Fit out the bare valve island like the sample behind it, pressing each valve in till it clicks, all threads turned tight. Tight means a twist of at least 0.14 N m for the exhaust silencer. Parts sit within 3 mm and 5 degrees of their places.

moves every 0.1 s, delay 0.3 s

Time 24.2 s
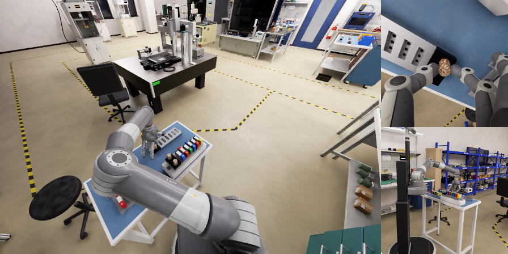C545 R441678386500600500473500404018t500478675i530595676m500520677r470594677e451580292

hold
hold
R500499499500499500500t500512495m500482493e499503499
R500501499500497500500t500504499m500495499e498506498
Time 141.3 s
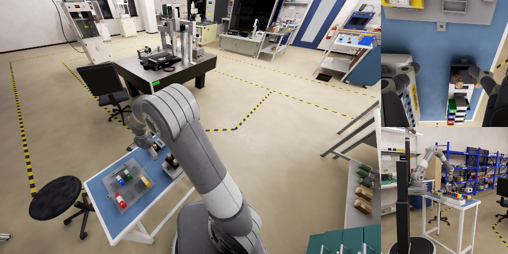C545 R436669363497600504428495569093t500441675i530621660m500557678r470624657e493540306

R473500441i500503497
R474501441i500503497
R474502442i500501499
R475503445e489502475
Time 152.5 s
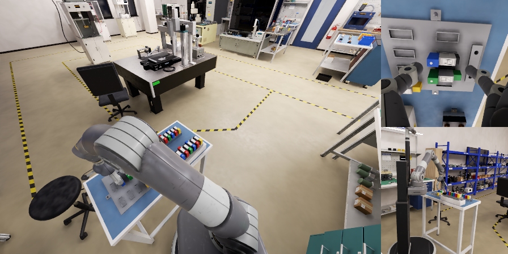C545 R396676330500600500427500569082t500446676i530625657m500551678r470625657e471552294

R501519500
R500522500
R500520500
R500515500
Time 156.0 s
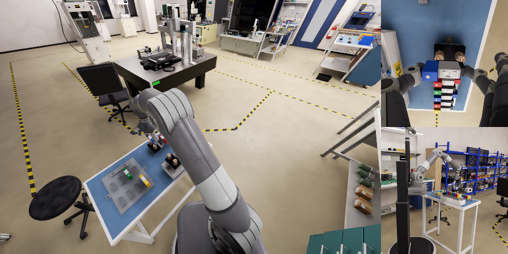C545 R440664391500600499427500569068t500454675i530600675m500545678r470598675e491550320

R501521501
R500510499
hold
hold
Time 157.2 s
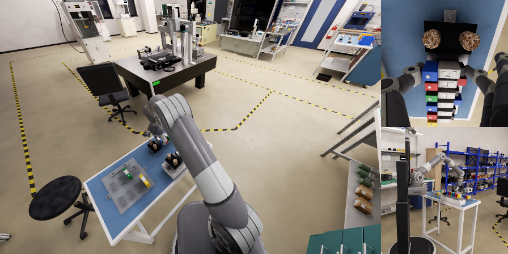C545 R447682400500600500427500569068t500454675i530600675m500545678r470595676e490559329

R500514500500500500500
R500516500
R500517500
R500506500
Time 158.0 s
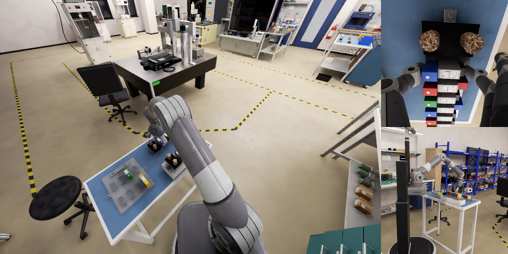C545 R446685401500600500427500569068t500453675i530600675m500545677r470595676e489561331

hold
Rt500535491m500448482
R500498500t500512498m500481497
Rt500499500m500500501e496500497
R500500500t500498500m500502500
Rt500497500m500503500
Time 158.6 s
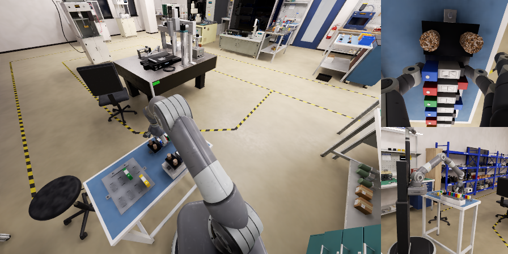C545 R447684400500600500427500569068t500453675i530600675m500545678r470595676e490560330

R501500500t500497500m500503500
R501498500t500489500i500512493m500511500r500514492
R501490499t500482500i500518488m500518500r500517491
R500479499i500517488m500515500r500517490
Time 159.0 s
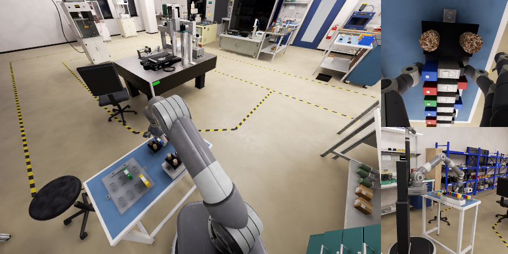C545 R446684400500600500427499569075t500449675i530600675m500548678r470595676e489560329

R500465500t500490500i500513490r500515490
R500455500i500509492r500513490
R500454500i500506495r500511492
R500459500i500503497
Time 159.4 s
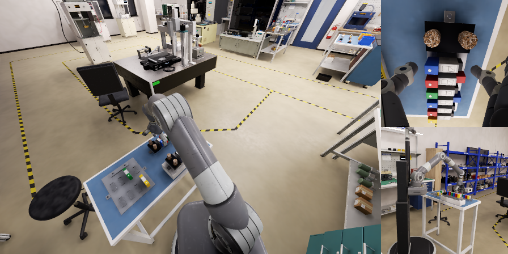C545 R446678400500600500427500569106t500434675i530616664m500564679r470612667e490558328

R500469500i500505496
R500478500r500501499
R500489500i500503497
R500497500
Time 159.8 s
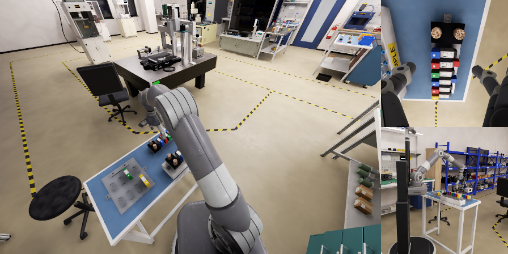C545 R447658400499600501427499569109t500433676i530621660m500565678r470624658e494550323

hold
hold
hold
hold
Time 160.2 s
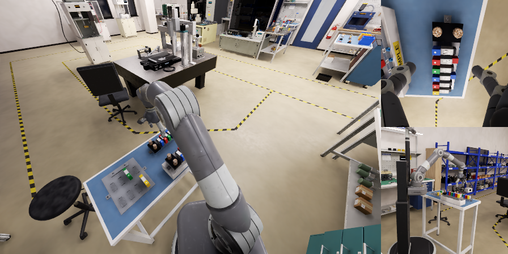C545 R447654400500600500427500569109t500432676i530625657m500565678r470625657e495549321

hold
hold
hold
hold
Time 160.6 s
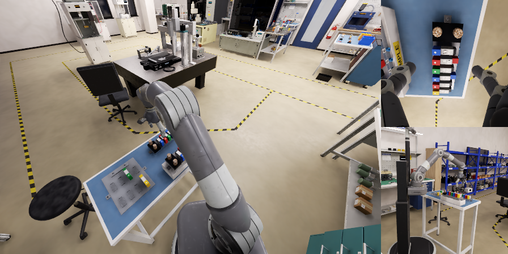C545 R447654400500600500427500569109t500432676i530625657m500565678r470625657e495549321

hold
hold
hold
hold
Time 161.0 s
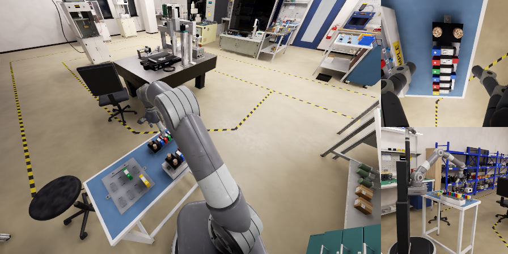C545 R447654400500600500427500569109t500432676i530625657m500565678r470625657e495549321

done
